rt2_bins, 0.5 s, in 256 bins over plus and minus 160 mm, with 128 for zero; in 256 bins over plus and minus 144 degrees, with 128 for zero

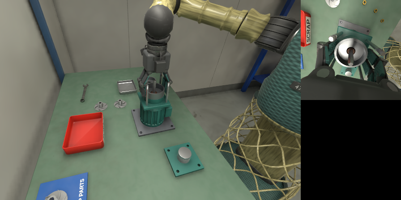R 643 -257 926, 0 0 -100, -99 15 0, 80. Camera 869 151 1234, -37 -70 -61, -90 43 5

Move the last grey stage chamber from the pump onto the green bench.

0 128 128 177 128 128 128 96
